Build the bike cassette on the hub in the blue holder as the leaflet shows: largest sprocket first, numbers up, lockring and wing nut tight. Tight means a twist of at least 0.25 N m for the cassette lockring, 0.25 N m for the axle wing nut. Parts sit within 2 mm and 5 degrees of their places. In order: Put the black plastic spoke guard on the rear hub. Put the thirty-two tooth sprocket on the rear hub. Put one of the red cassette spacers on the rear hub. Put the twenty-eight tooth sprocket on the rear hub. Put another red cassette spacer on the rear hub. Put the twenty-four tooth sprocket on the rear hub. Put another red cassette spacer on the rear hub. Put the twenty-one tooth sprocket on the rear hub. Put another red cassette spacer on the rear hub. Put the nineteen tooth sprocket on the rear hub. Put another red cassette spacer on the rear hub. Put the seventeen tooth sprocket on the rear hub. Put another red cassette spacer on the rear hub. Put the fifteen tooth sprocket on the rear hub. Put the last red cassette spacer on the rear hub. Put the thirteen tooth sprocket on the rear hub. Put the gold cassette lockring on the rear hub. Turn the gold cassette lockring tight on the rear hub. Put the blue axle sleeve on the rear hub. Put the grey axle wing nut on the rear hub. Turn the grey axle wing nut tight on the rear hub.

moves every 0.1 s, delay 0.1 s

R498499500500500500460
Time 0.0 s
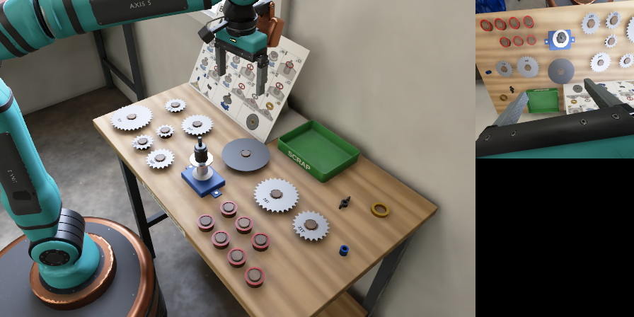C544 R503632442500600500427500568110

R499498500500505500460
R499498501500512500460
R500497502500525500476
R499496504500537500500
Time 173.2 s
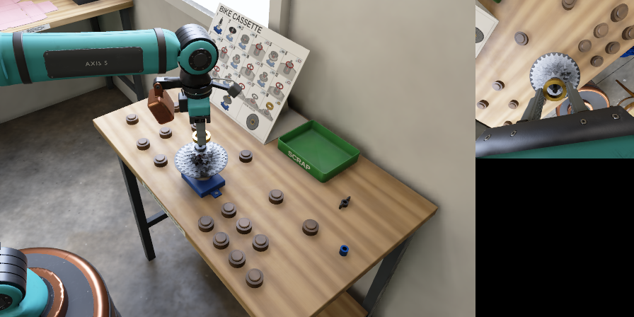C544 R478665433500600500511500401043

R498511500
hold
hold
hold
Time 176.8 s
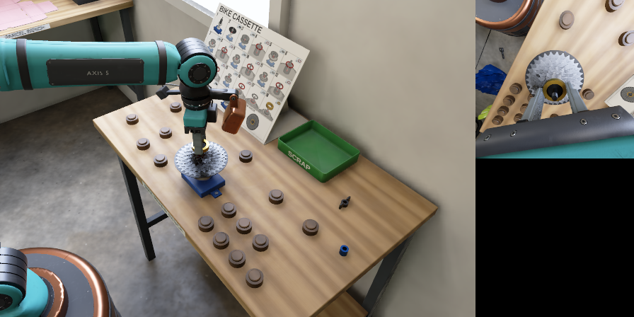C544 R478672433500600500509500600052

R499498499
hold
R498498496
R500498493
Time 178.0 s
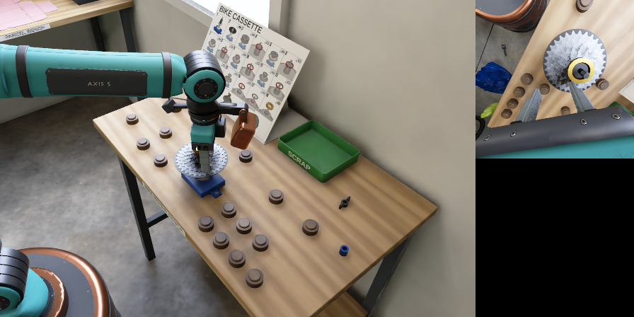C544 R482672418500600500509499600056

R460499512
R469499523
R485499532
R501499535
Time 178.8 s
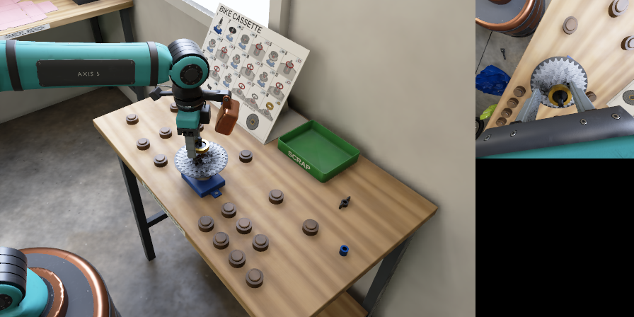C544 R476672431500600500508500600056

R527499476
R514498468
R495498465
R479498470
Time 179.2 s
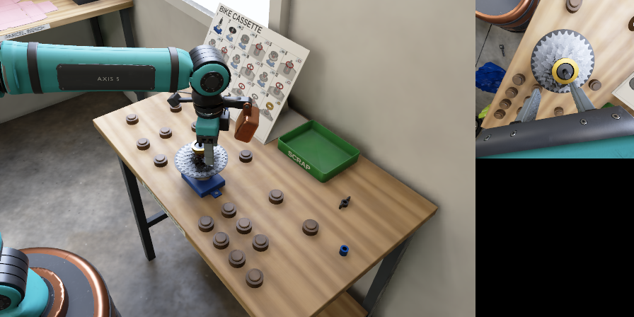C544 R485672424500600501509499600056

R467499482
R458499496
R460499512
R469499523
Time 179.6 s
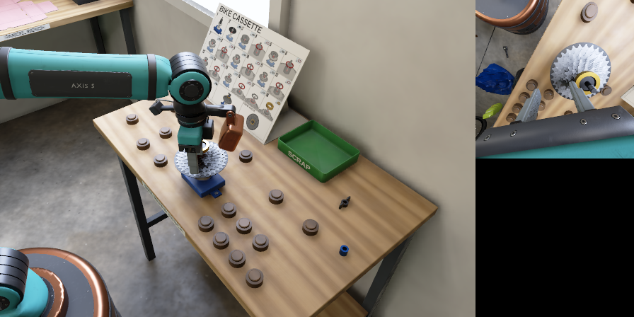C544 R474672418501600500509500600056

R485499532
R501499535
R518499527
R528500517
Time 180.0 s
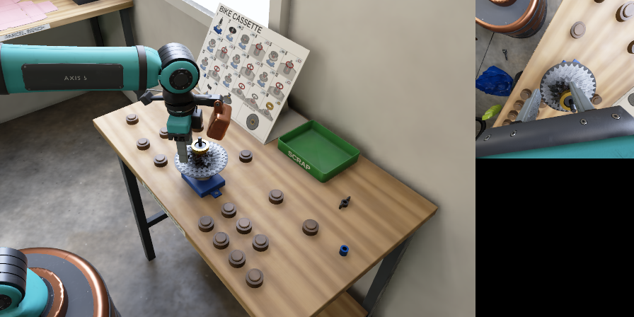C544 R470672428500600500508500600056

R525499510
R514499507500497499500
R503498505500480499500
R499499503500460499500
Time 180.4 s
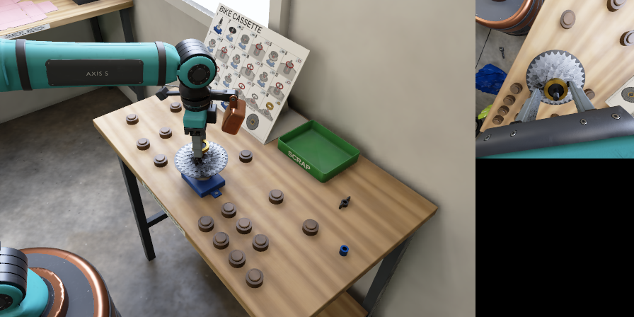C544 R478672432500600500506500600056

R499499501500445500500
R499499500500440500500
R499499500500439500500
R499499500500439500500
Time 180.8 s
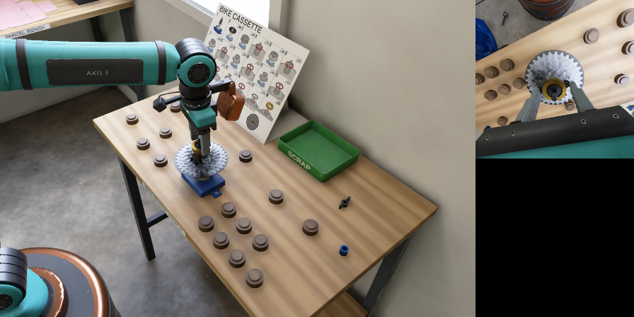C544 R478672433500600500445500584056

R499499500500439500500
R499498500500439500500
R499498500500439500500
R498498500500439500500
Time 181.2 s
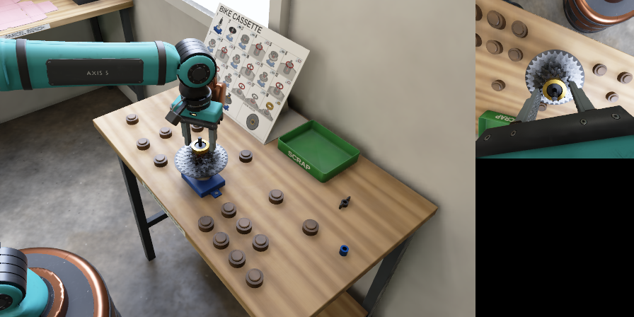C544 R478672433500600500403500524056

R498499500500439500500
R498499499500439500500
R499499499500439500500
R499499500499439500500
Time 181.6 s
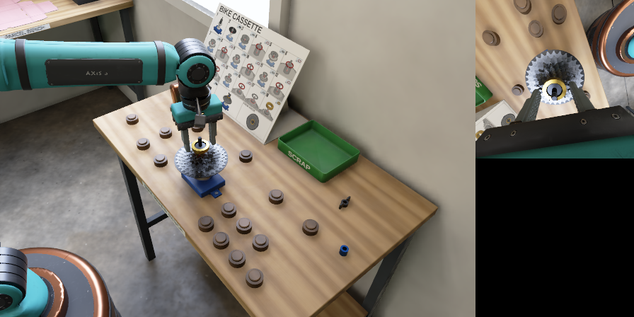C544 R478672432500600500412501452056

R499499500499439500500
R499499500499439500500
R499498500500439500500
R499498500500443500500
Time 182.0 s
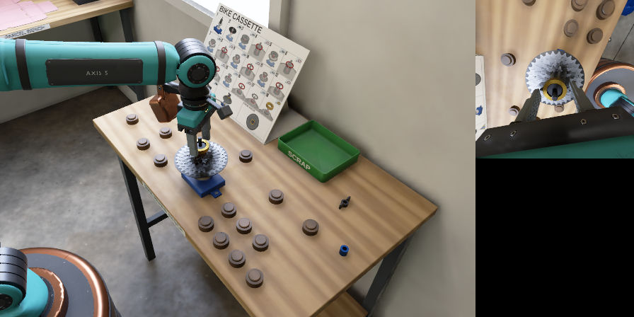C544 R478672432500600500468500405056

R499499500500460500500
hold
hold
hold
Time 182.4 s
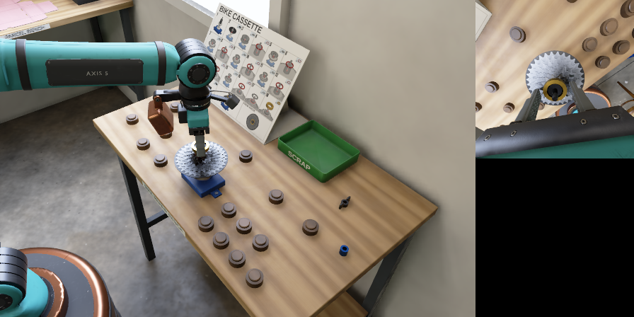C544 R478672432500600500513500401056

hold
R498498500500500500460
R498498500500500500460
R499498500500500500460
R499498500500500500460
R499498500500500500490
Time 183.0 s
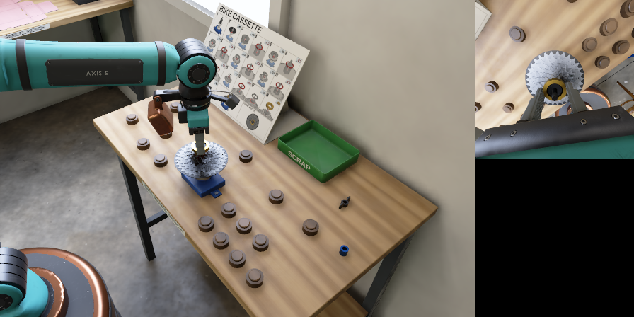C544 R478672432500600500512500401042

R499498500500500500490
R499498500500500500490
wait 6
R499498500500522500500
R499498500500544500500
R499498500500562500500
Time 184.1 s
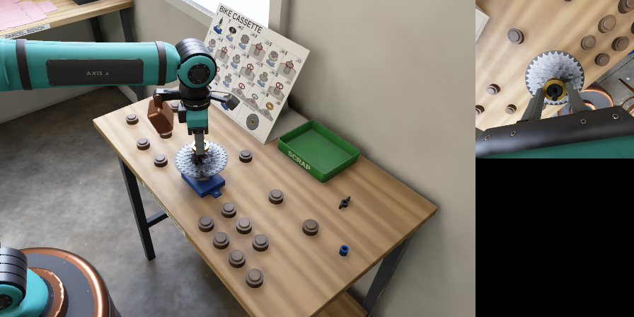C544 R478672432500600500500500400042

R499498500500565499500
R499498500500565499500
R499498500500565499500
R499498500500565500500
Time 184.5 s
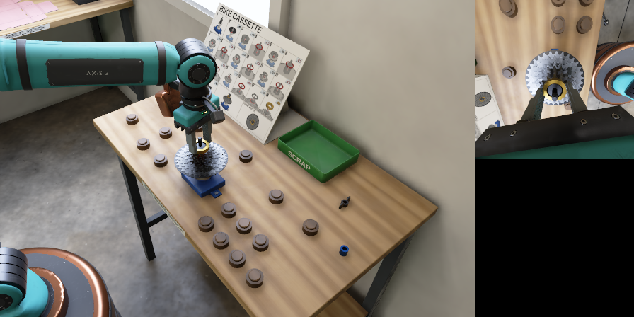C544 R478672432500600500429500429042

R499498500500565500500
R499498500500565500500
R499498500500565499500
R499498500500566499500
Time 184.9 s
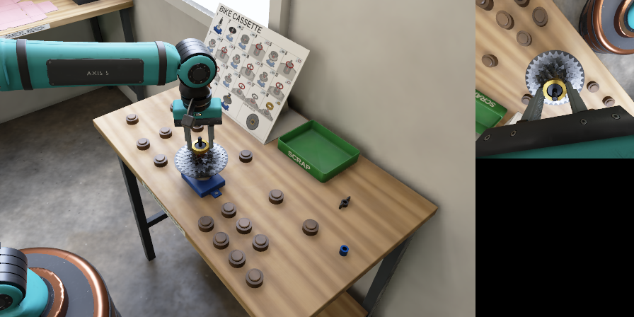C544 R478672432500600500400500501042

R499498500500566499500
R498498500500566499500
R498498500500562499500
R498498500500543499500
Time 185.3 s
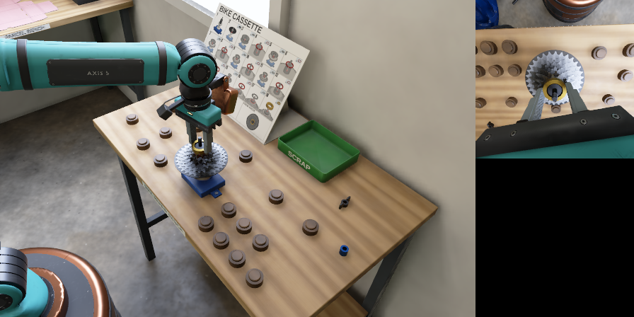C544 R478672432500600500431500573042

hold
hold
R498498500500501500500
hold
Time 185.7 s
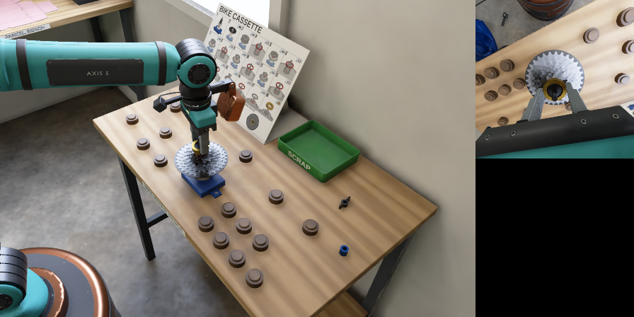C544 R478672432500600500454500589042

hold
R498498500500517500500
R498498500500535500500
R498498500500549500500
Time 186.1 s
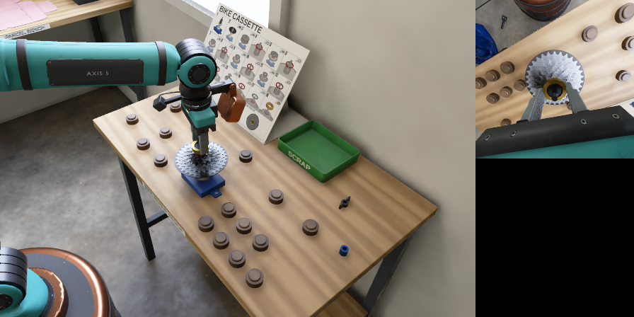C544 R478672432500600500464500593042

R498498500500552500500
R498498500500552500500
R498498500500549500500
R498498500500534500500
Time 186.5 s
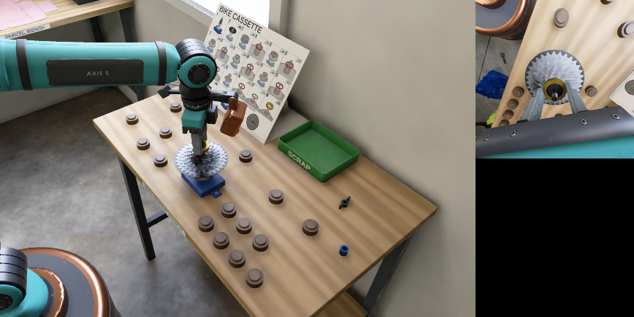C544 R478672432500600500526500597042

R498498500500518500500
hold
hold
hold
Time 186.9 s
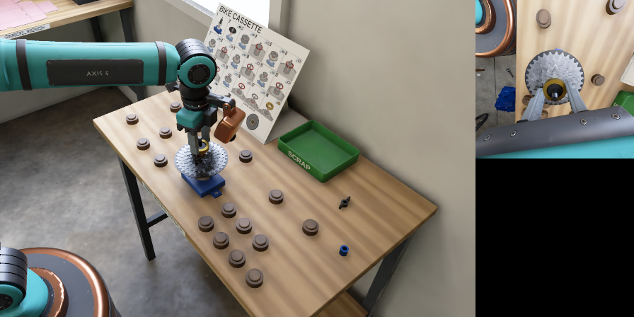C544 R478672432500600500547500588042

R498498501500517500500
R498498501500535500500
R498498501500549500500
R498498500500552500500
